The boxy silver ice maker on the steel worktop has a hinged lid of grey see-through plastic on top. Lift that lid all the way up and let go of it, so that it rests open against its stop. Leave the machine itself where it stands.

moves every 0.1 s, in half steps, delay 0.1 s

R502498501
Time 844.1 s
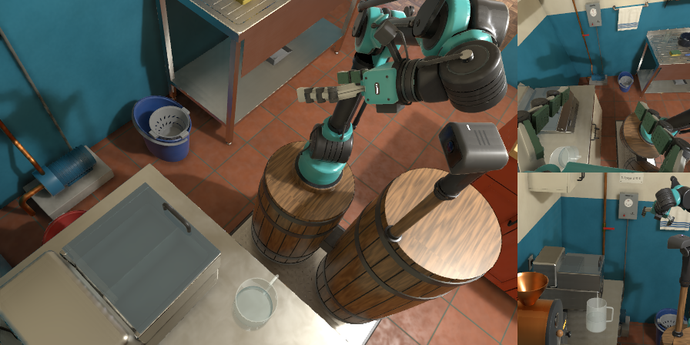C559 R546620369436562546572526564116

R493508495496498499500
R479522488493496495500
R463540480488492491500
R447556471482490487460
R437564468478488483460
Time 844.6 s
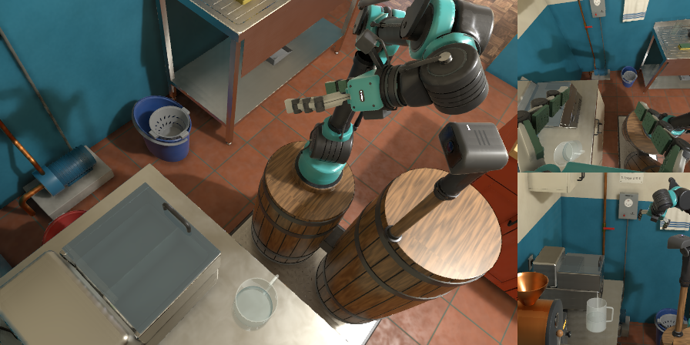C559 R538629365438569537570527566116

R436566465478486483460
R436566465478486485500
R436566465478486485500
R436564465478486485460
R435564463476486485460
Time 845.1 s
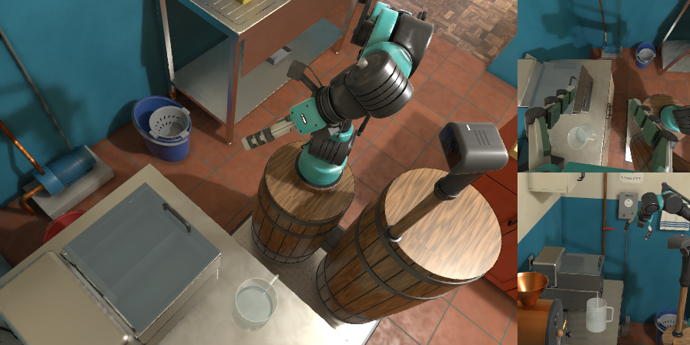C559 R520647356447583516567529568086

R435562463476486485468
R435560463478486485500
R433560462477486487500
R431558461477486487500
R431556461478486485500
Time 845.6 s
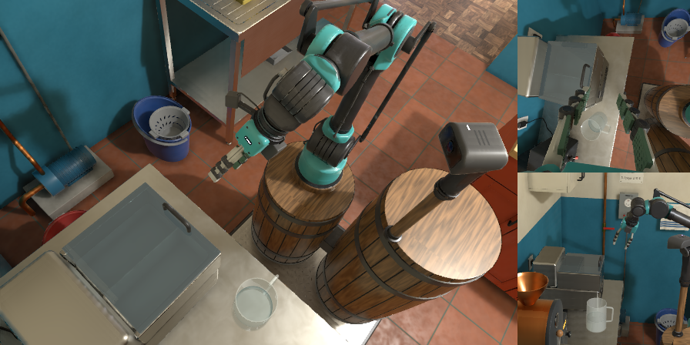C559 R502664345459591492563534570054

R430552459478486483500
R437544463480488486500
R451530471484492492500
R474516484491496495500
R491504495496498499500
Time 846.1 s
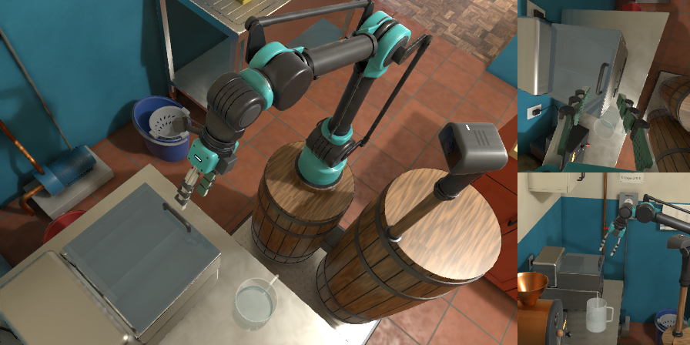C559 R487675337471593476561537570054

hold
hold
hold
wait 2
R504496500
hold
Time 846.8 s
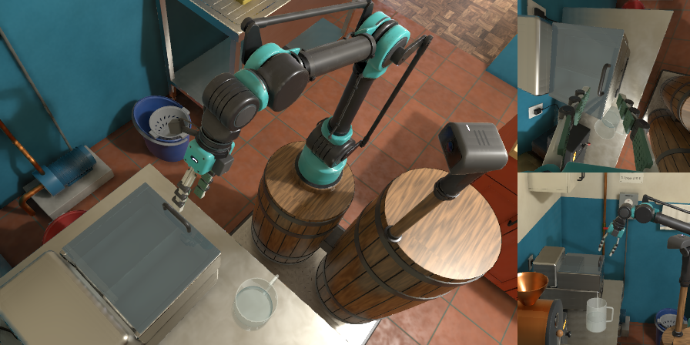C559 R487675337471592475561538570054

hold
R500500500500500500480
R487518495
R474538490
R471550487
R475550486
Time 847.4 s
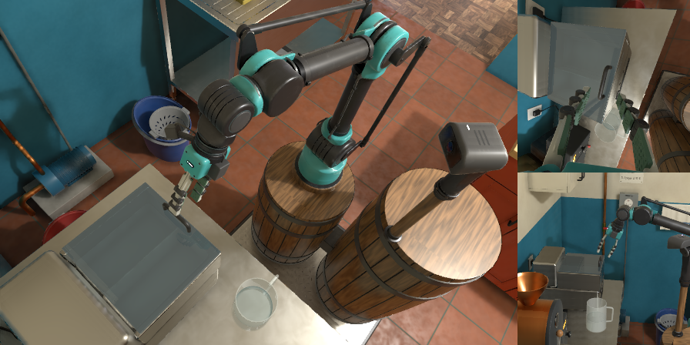C559 R483681335471592475561538570044

R483540489
R489528494
R495514496
hold
hold
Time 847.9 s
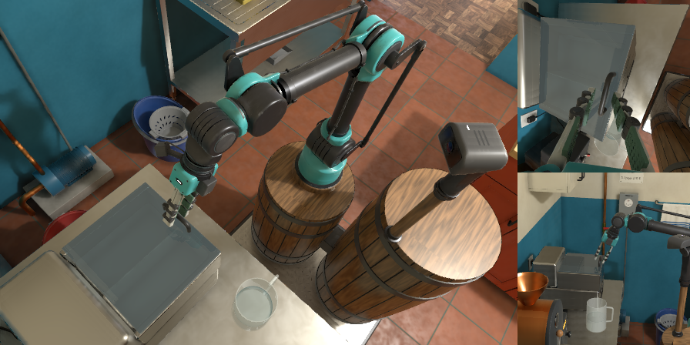C559 R479690332471592475561538570034

R504496501500500500466
hold
hold
hold
hold
hold
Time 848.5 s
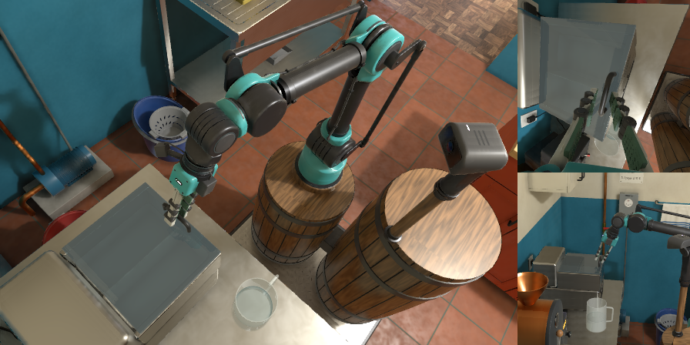C559 R479690333471592475561538570013

hold
hold
R502498501
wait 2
R499478497
R496456494
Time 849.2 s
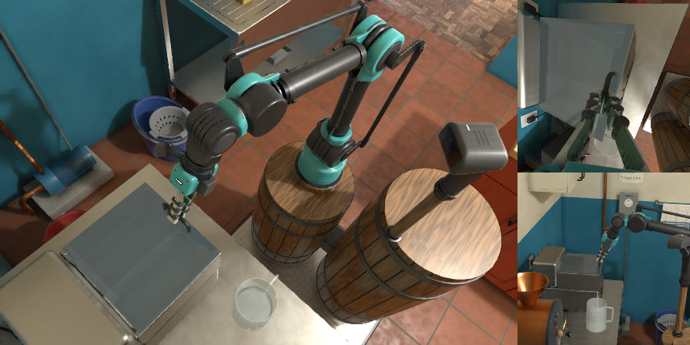C559 R479688332471593475561538570009

R488434487
R482418480497498503500
R475414471494498504500
R470416465493498506500
R464420459493498508500
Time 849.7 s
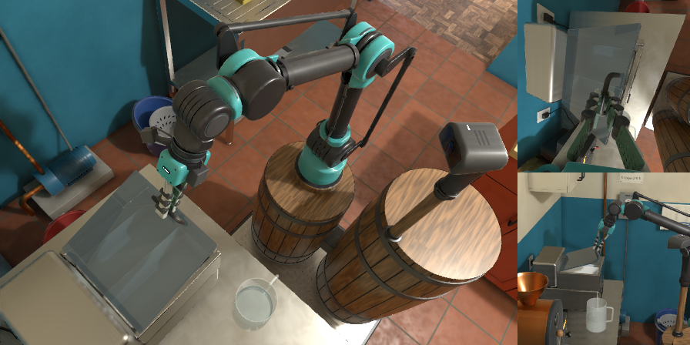C559 R474668327471592474561539569009

R462426454492498510510
R457434450490498509500
R454440446490498509500
R460454453490496509500
R472466466490496509500
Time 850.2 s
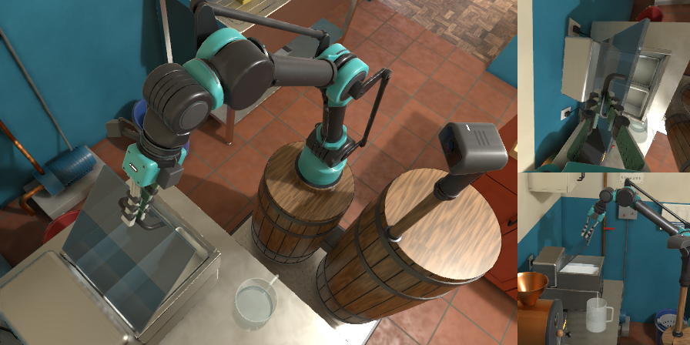C559 R463652314465588468559547566016

R497466492490498509500
R518460515489500511500
R530464533484500515500
R536480539480500518481
R543504546477500521500
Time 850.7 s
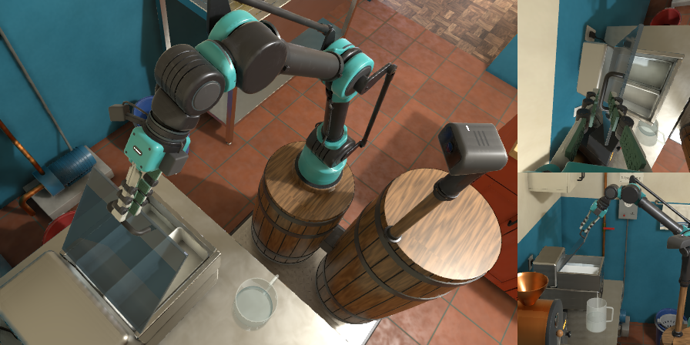C559 R467645318456579458552561560019

R543524546474500522500
R536540539477500521500
R524550526480500518500
R504548501484500515500
R484538479488500510500
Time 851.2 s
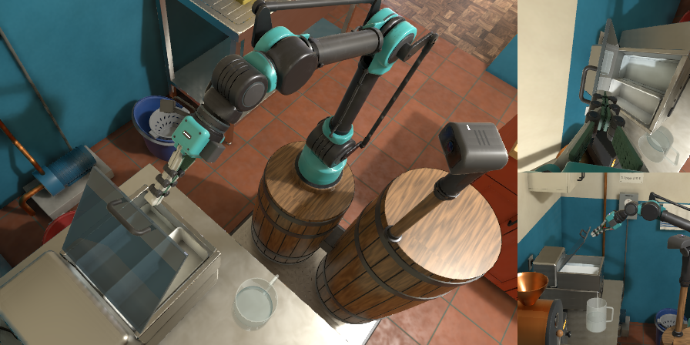C559 R473656325443559443539581544000

R466510459492500505500
R457482450496500505500
R456466447
R458462448
R455464449
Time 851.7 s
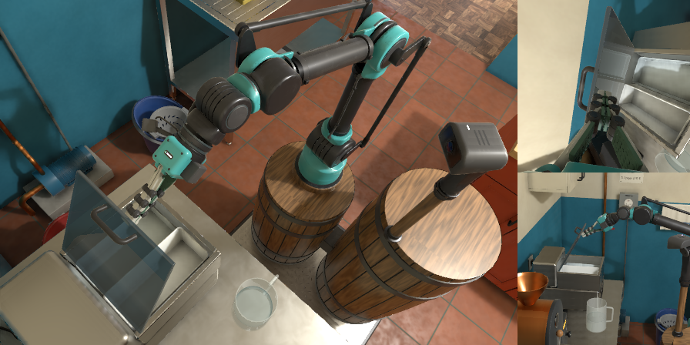C559 R462652313441555441536584542000

R454468446
R452474446
R456480447
R466486459497500501500
R478492473
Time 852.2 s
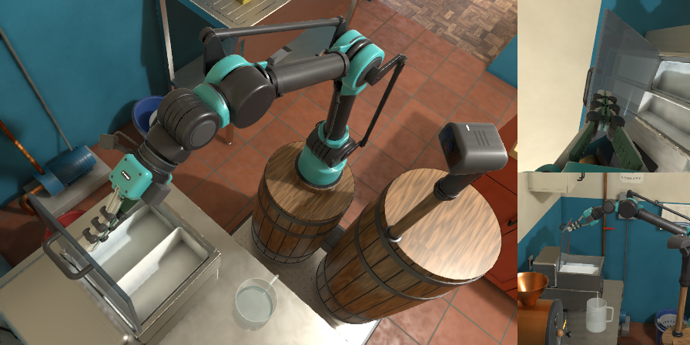C559 R450647299441555441536584541000

R490494488
hold
R498496495
hold
R500496496500500500500
R512494509503500497500
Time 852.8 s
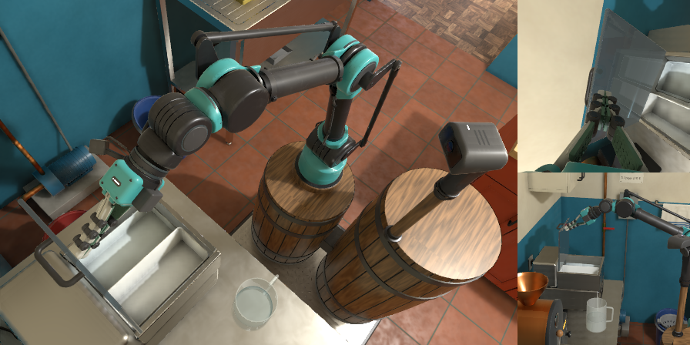C559 R449647298442555441536583542000

R529490526509500493540
R550486549516500487540
R567484566520500482540
R573484572523500479540
R570486569525500479540
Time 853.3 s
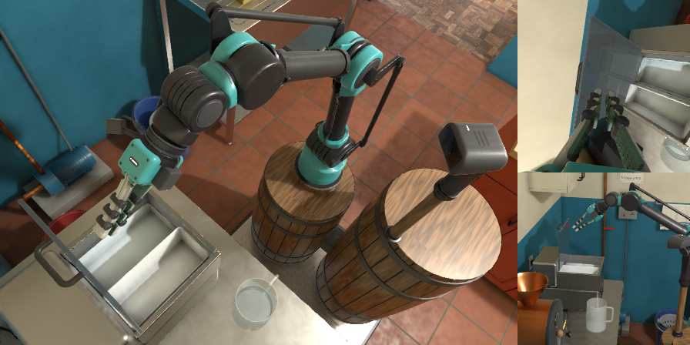C559 R462644311450571450547571553021

R558488556522500482540
R543490540516500487540
R524494522507500492540
R510496508503500497540
R503496503501500498538
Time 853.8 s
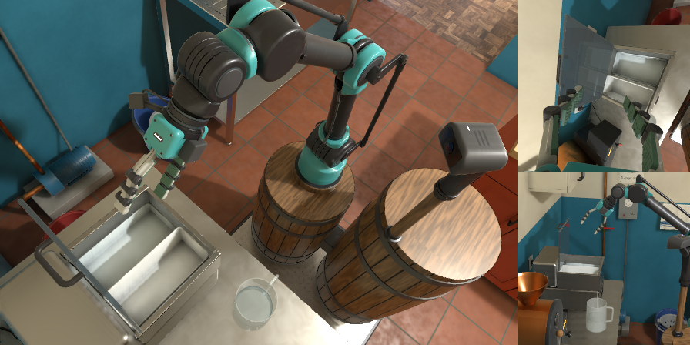C559 R471642320457581459553559561092

hold
hold
R504498501
hold
hold
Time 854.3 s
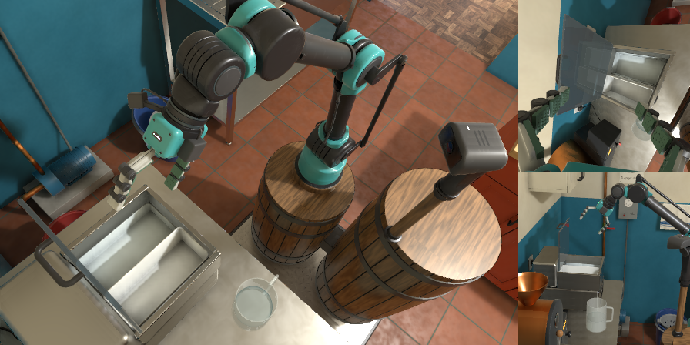C559 R471642320458581459553559561116

hold
hold
hold
hold
hold
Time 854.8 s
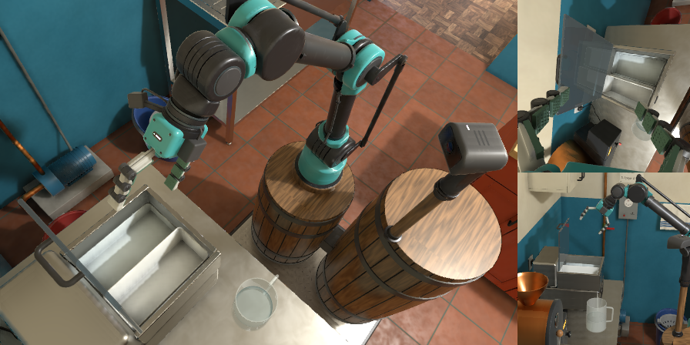C559 R471642320458581459553559561116

done
